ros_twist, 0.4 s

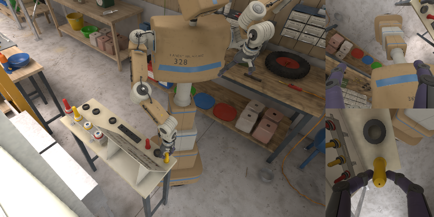R 412 -164 931, 0 0 -100, -42 91 0, 20, tips 0 -19 146, 0 18 146. L 291 156 1422, -27 0 -96, 0 -100 0, 126, tips 0 75 146, 0 -74 147. Base. Camera 976 -275 1962, -67 9 -73, 11 99 2

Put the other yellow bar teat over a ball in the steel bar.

right_twist: {linear: {x: -0.080, y: -0.147, z: 0.138}, angular: {x: 0.00, y: 0.00, z: 0.00}}
right_gripper: {position: 0.004}
right_thumb: {thumb_x: 0.000, thumb_y: 0.002, thumb_z: -0.001}
right_index: {index_x: 0.000, index_y: -0.002, index_z: 0.000}
left_twist: {linear: {x: 0.000, y: -0.001, z: 0.000}, angular: {x: 0.00, y: 0.00, z: 0.00}}
left_gripper: {position: 0.126}
left_thumb: {thumb_x: 0.000, thumb_y: 0.000, thumb_z: 0.000}
left_index: {index_x: 0.000, index_y: 0.000, index_z: 0.000}
cmd_vel: {linear: {x: 0.000, y: 0.000}, angular: {z: 0.000}}
